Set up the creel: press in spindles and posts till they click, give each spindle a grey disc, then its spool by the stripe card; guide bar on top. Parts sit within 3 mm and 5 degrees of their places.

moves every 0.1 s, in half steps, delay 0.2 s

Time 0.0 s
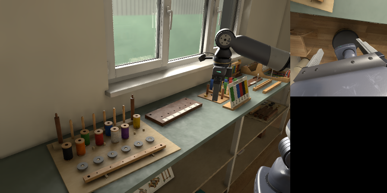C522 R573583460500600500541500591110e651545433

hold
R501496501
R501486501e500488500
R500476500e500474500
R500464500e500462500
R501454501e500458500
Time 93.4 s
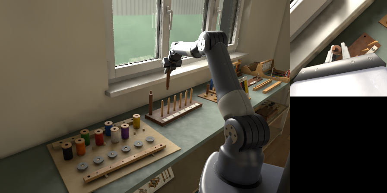C522 R541597588487577563598499521021e567534472

R562570543501510499500
R547574533501508499500
R528560518501506499500
R511540506500504500500
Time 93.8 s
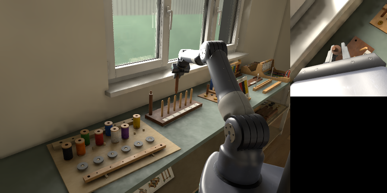C522 R556611599493577564599499512021e571546481

R501520499
hold
R500498497
hold
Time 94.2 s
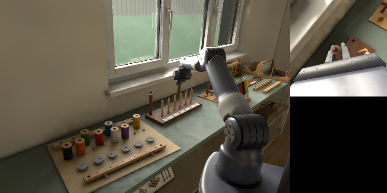C522 R558619601494577564599499510021e571549483

hold
hold
R499498496
R497498494
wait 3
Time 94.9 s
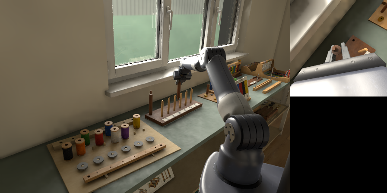C522 R558619600494577564599499510021e571549483

B498497500
B494486500
B488471500
B484460501
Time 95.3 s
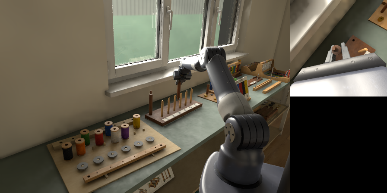C522 R559618602494577564599499510021e573549484

B482457501
B484462500
B489474500
hold
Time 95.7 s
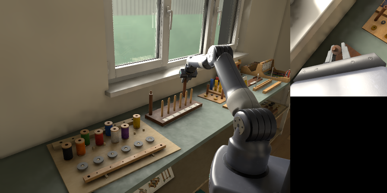C522 R574619615494577563599499510021e587549497

hold
R497498497 B500500500
R501508501
R503518503
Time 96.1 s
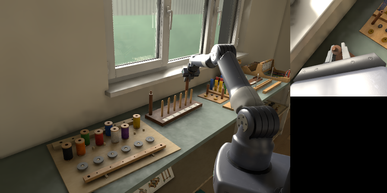C522 R575618617494577564599499510021e589548499

R499522499501500499500
R499520496
R500512497
hold
